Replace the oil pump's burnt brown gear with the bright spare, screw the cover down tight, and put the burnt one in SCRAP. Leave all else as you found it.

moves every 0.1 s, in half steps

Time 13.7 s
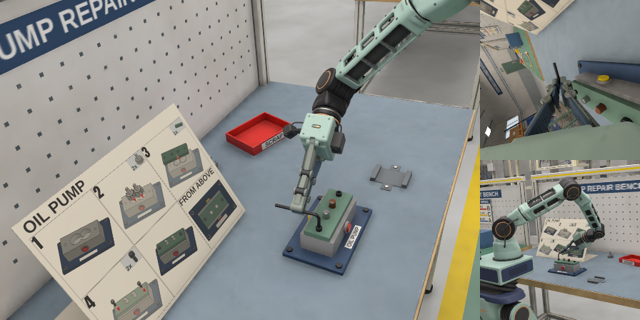C535 R510649418462549422522587544005e591553442

hold
hold
hold
R501502498
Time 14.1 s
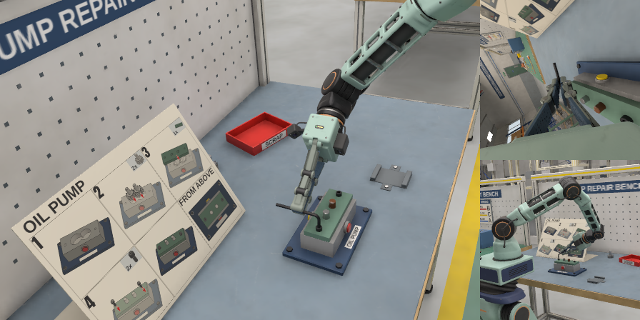C535 R510649419459549423523587543005e592552442

hold
R500504500
R500504500500500500514
hold
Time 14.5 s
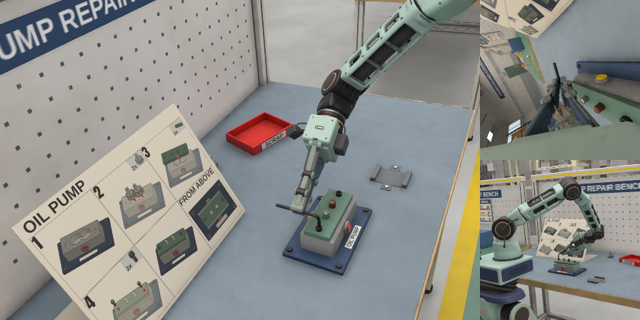C535 R510649419459549423523587543005e592552442

hold
R500500500
R500500500503500500540
R498500499507500498540
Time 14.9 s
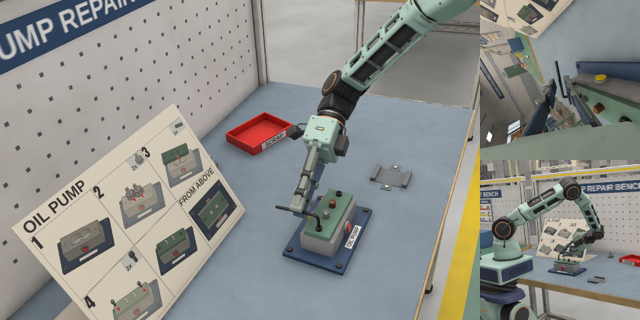C535 R511650419458550424523587544026e592552442

R498500499514500493540
R498500496524500487500
R497498495531500482500
R497498495536500478500
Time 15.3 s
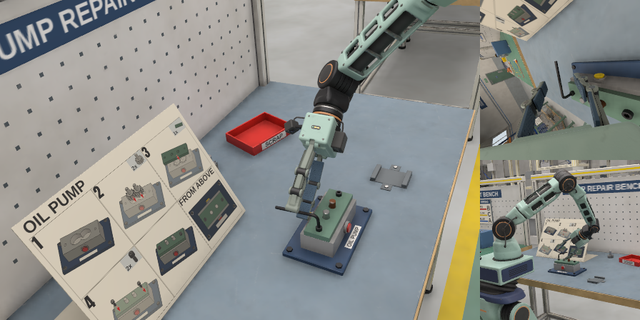C535 R510650418464565433531576557066e589542435

R495498496541500477500
R498496496543500476500
R497496495542500478500
R497498495542500478500
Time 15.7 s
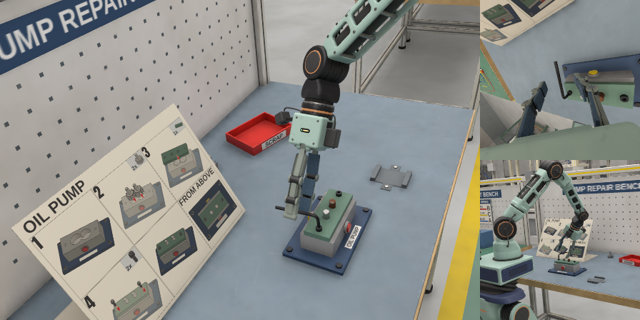C535 R510650417474585453541553574066e581527418

R497498495541500477500
R497496495541500477500
R497496495541500477500
R494498485538500480500
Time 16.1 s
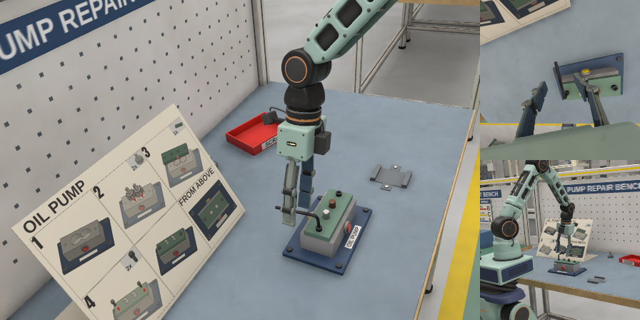C535 R509649416490598481547521586066e572519399

R492502478533500483500
R491504477519500490500
R492504478
R497504487
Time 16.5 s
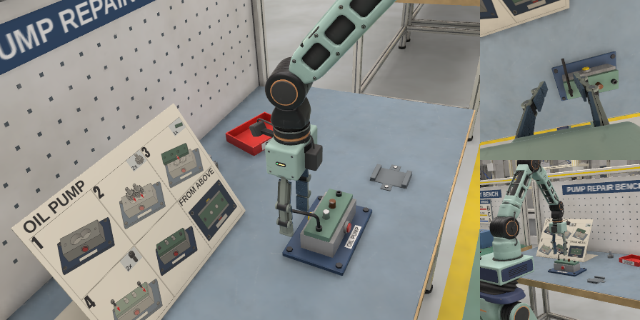C535 R507650411500600500548500588066e566518389

hold
hold
hold
hold
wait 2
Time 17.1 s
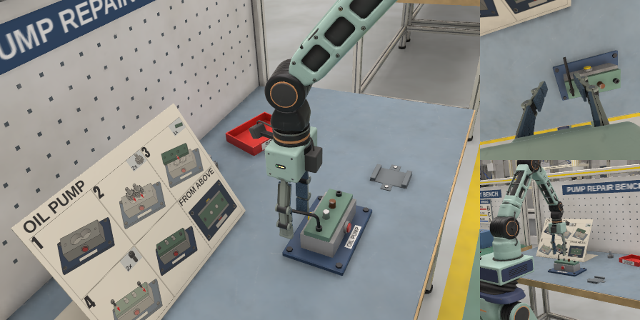C535 R507650411500600500548500588066e566518389

R485500480
R474500457
R481500432501502498500
R498500415500504500500
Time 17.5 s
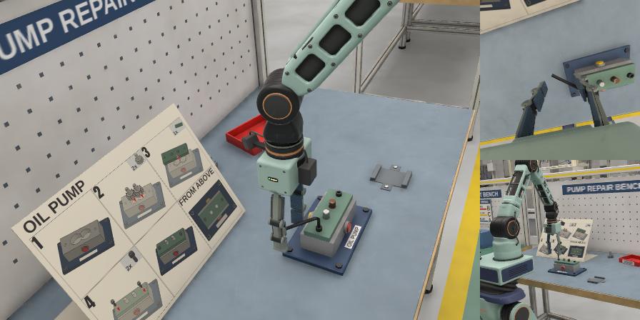C535 R504650400500600500549500587066e564518385

R536500426500506500500
R565500450
R581500487499504502500
R582498524500504500500
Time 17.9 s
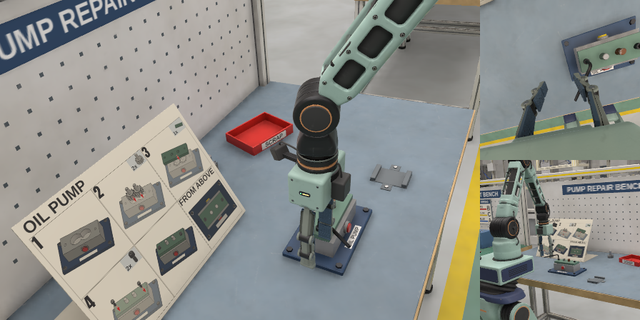C535 R518650393499600501552500585066e571513379

R559500560498506499500
R528500581498506499500
R488500586
R452500572501504498500
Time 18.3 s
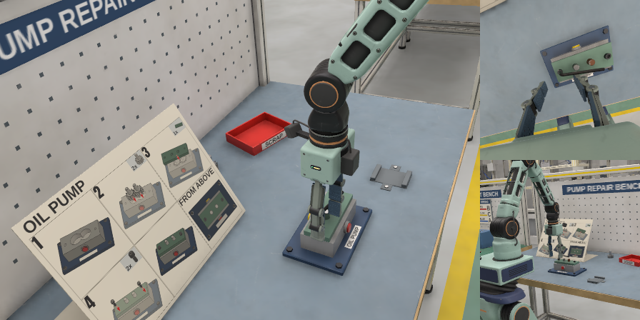C535 R521650409500600500555500584066e574512384

R425502539501504498500
R414502506500504500500
R423500467500504500500
R445500435502504501500
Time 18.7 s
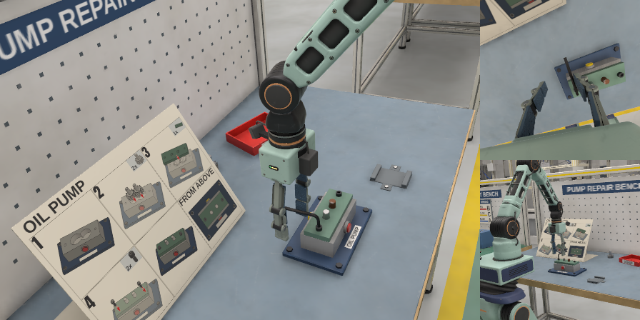C535 R506650409501600499557500582066e564519387

R480500418502504501500
R518500416502504501500
R554498439500504503500
R578498466499504502500
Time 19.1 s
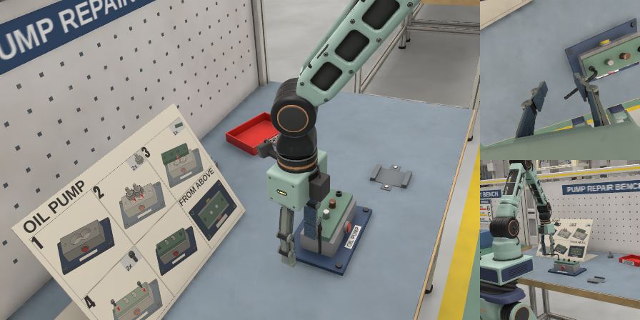C535 R510650392500600501560499580066e566515379

R582500509498506499500
R572500545498506499500
R545500574498504499500
R509500586498504499500
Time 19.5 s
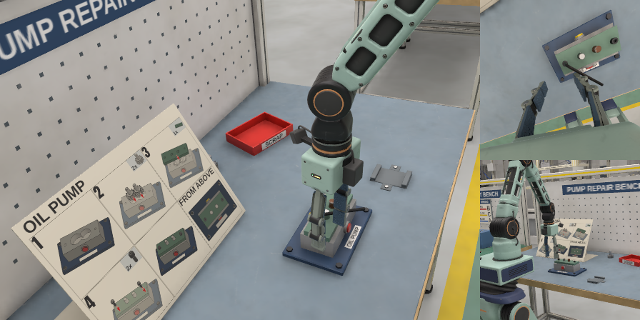C535 R523650403500600500563500578066e574511381

R467502579500504497500
R437500559501504498500
R419500521503504500500
R416500484502504501500
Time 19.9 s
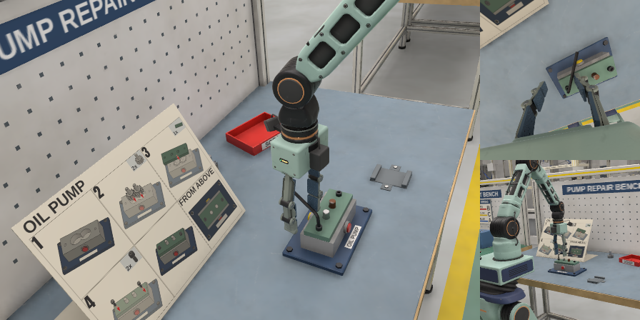C535 R509650412501600500565500576066e567517387

R432500448502504501500
R459500424502504501500
R503500416502504501500
R539500426499504502500
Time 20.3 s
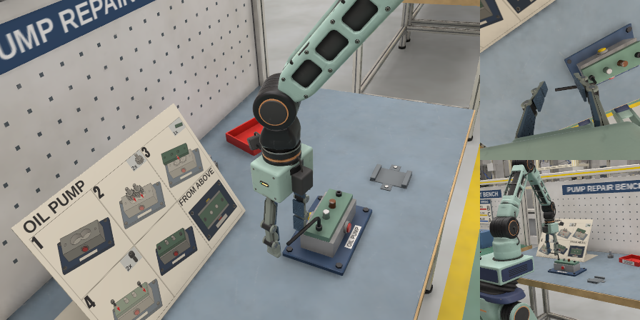C535 R504650397501600501568499574066e562518381

R568500453499504502500
R583498489499506502500
R578498529
R558500562498504499500
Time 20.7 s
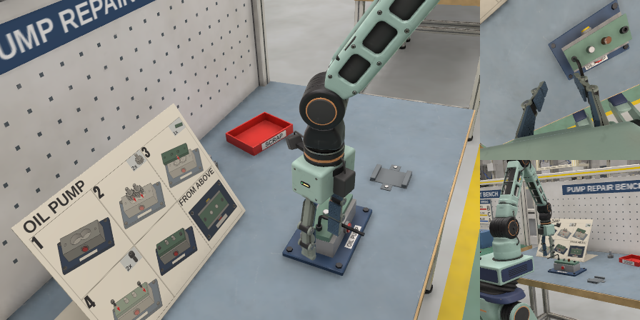C535 R518650395499600501570500572065e572512378

R523502582500504497500
R489500585500506497500
R451500568
R424500543500504500500
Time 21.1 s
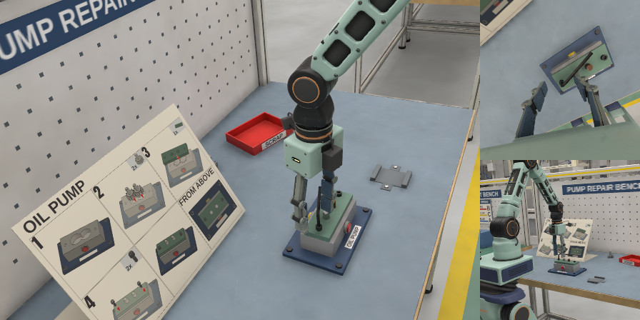C535 R515650413500600500572500569066e570515385

R415502502500504500500e456530512
R422500466502504501500e460522495
R449500433502504501500
R481500416502504501500
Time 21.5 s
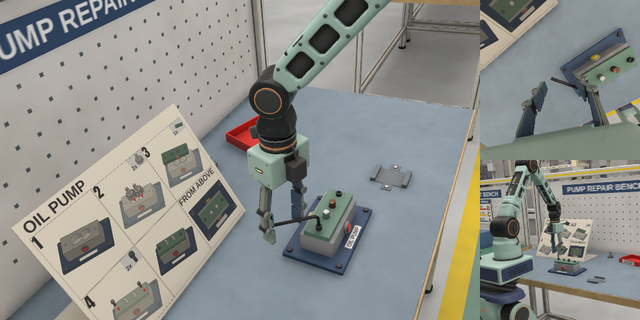C535 R501650404501600500575500566066e561520385

R523500420502504501500
R554498439502504501500
R578500472499504502500
R584500508497504500500
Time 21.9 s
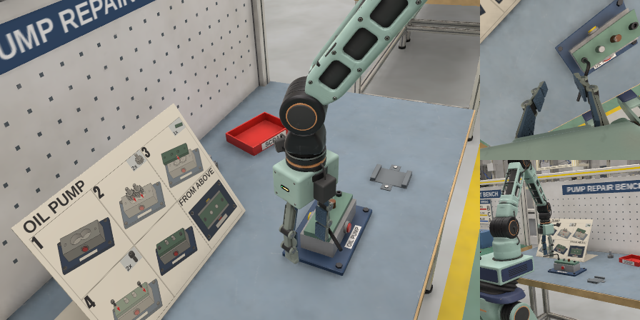C535 R511650394500600501576500565066e567514377

R568500547498506499500
R543500573
R504500585498504499500
R470500582500504500500
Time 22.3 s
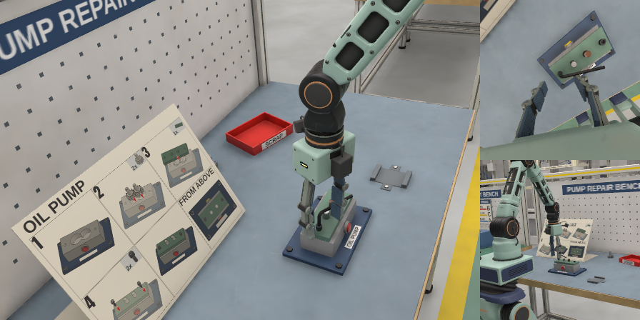C535 R519650409500600499579501561065e572513383

R445500559501504498500
R437500531501504498500
R445500509
R462500499502502501474
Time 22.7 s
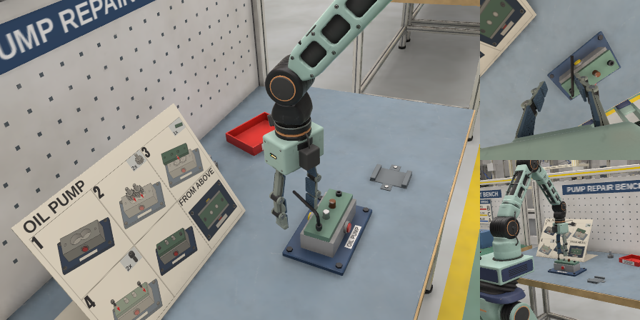C535 R508650415501600500580500560065e564518387

R481500505506502505500
R499500517511500509460
R507496532517500514460
R508496540518500515500
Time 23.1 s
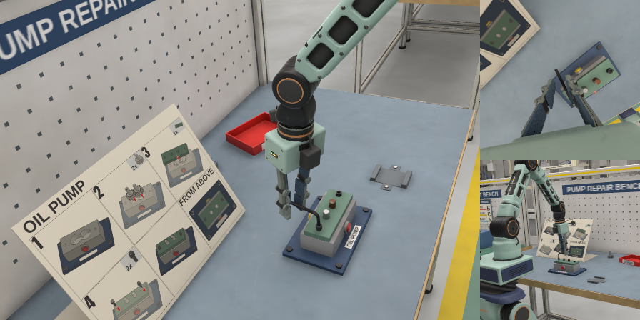C535 R507650419495600507581500559026e565517385

R506496536518500513500
R504498527514500509500
R503498513506500505500
hold
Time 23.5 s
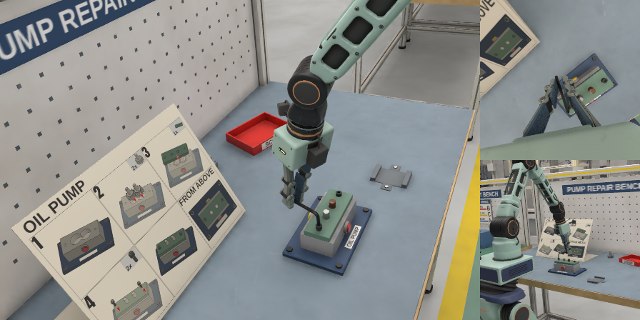C535 R508649425487598516581501559013e567515383

hold
R498500499502500501486
R500500500
hold
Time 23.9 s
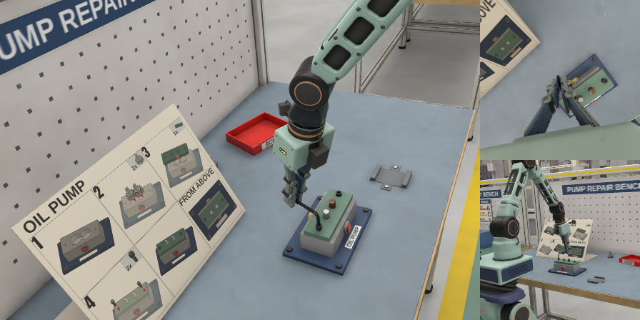C535 R508649425487598517581501559005e567515383

hold
hold
hold
R500498497499494504500
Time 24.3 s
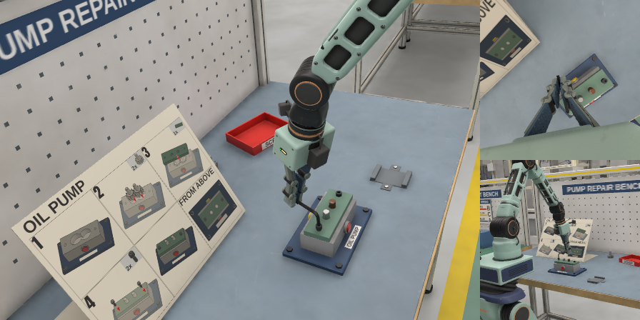C535 R508649425487598517581501559004e567515383

R497496495498488509500
R494494492497478513500
R490496487498468514500
R487498481498458509500
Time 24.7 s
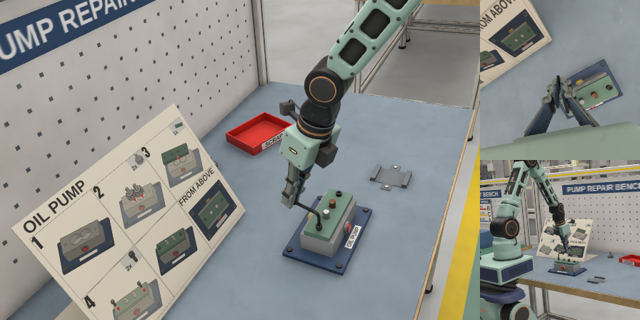C535 R507648423476596513570508571004e573514387

R482500477497450503500
R483500473497448500500
R486500470499448502500
R487500468500448500500
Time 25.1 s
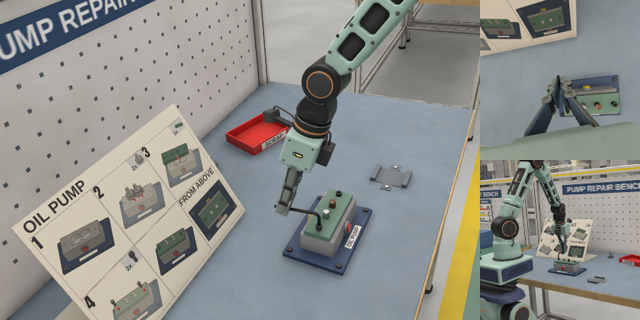C535 R503648417471596501533509594004e577515395

R490502468498448499500
R495502469498448499500
R497500469497450500500
R501500474497458500500
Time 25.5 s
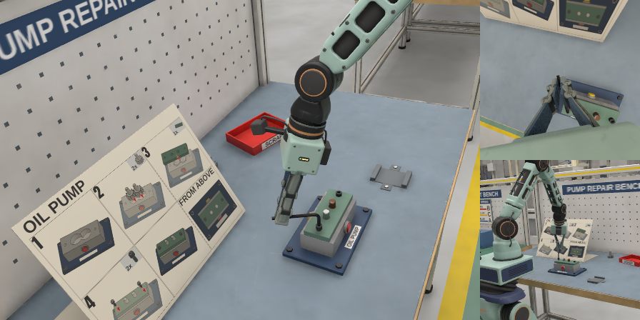C535 R501648410474596490495509599004e579517402

R503500481498470499500
R501498490500486500500
R501494496500496500500
R501488498
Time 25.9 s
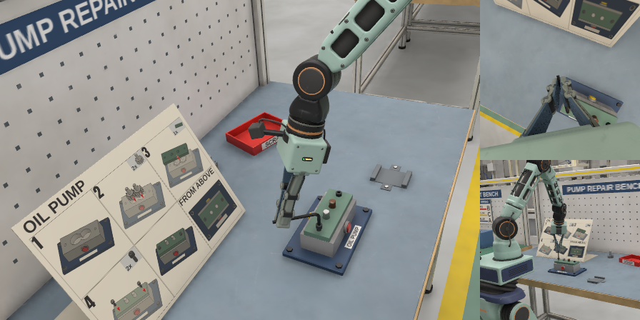C535 R502647408475596487485509598004e580518405

R503482503498506499500
R516476521500524497500
R529474543501546493500
R539484556501560490500
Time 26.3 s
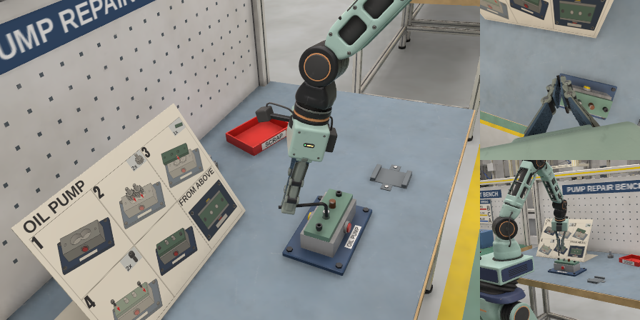C535 R506642414476597493509510599004e583515400

R542498562501566490500
R544504563501568493500
R544502563502568494500
R544500563504568495500
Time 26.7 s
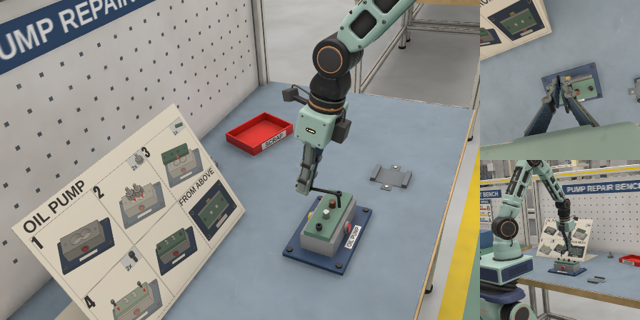C535 R516643428480598504557508582004e583512394

R542502564504568495500
R542502564506570500500
R544500563506568502500
R545500561507568504500
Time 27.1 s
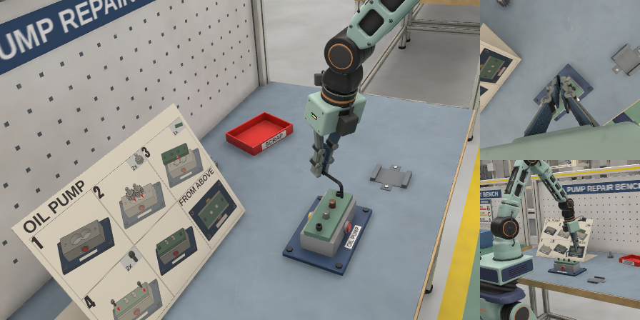C535 R524643440485598515587506549004e581511391

R545502561506568505500
R539504556508562506500
R533506548506550505500
R521512528506532502500
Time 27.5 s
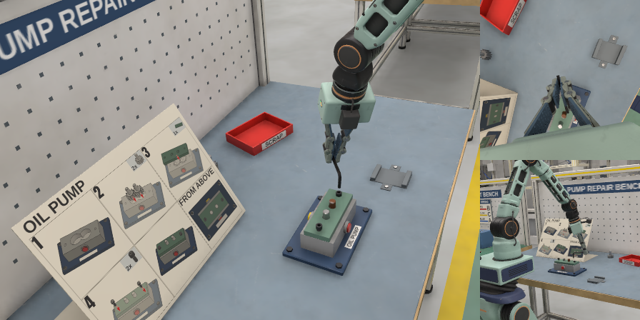C535 R533644453490596526600509503004e578512389

R507516511
R502512501500502500500
hold
R500500500500500500500
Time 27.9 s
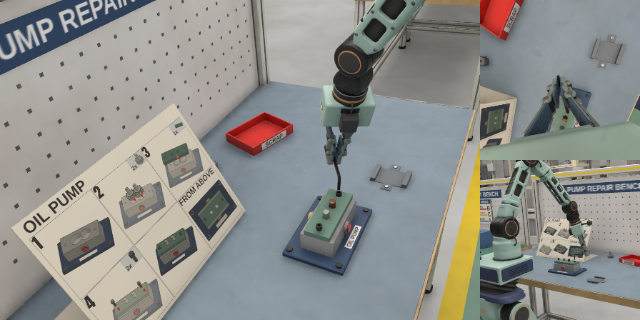C535 R533646453491596527600509501004e576513390

hold
hold
hold
R500502497500500497500
R498504496501502493500
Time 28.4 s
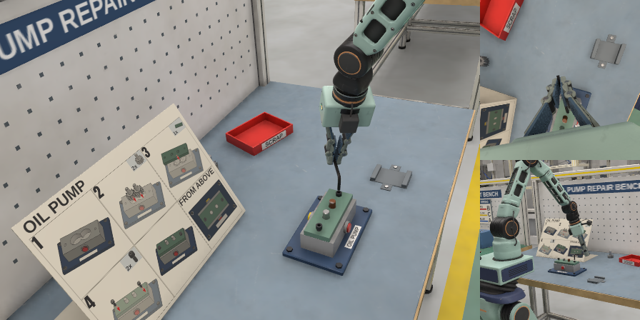C535 R533647453492596527600508500004e575513389

R497506497
R498506499500500497500
hold
R500504500
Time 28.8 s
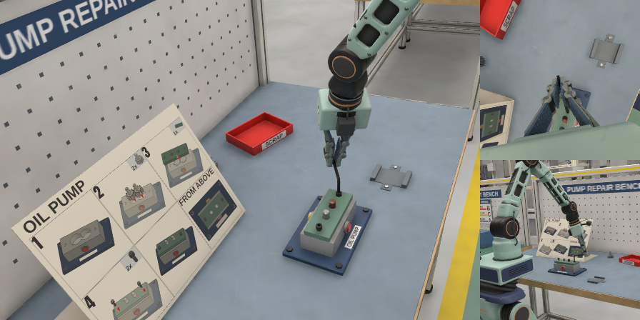C535 R533648453495596527600506500004e573514389

R500506500
R500506500
hold
hold
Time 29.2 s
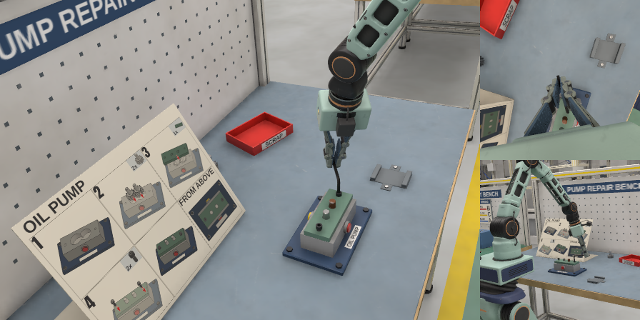C535 R533648453494596527600506500004e572515389

R500502500
R500500500
R496500499503494500500
R493500499503490500500
R500500497500498500500
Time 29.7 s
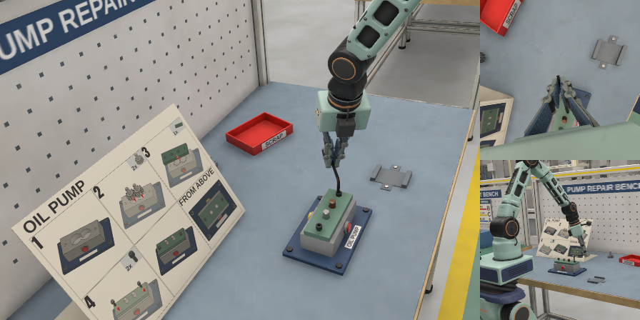C535 R532648453494596528600505504004e573514389

R508500499500508500500
R513500500500514500500e501500498
R513500500500514500500
R503500503500504500500
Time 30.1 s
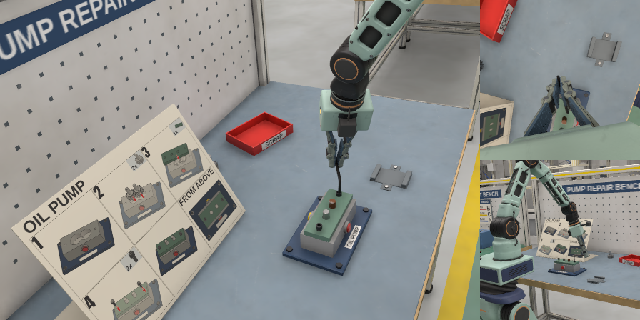C535 R535648453496596528600506495004e573514389

R492500504500490500500
R486500504500484500500
R490500502500486500500
R498502499500498500500
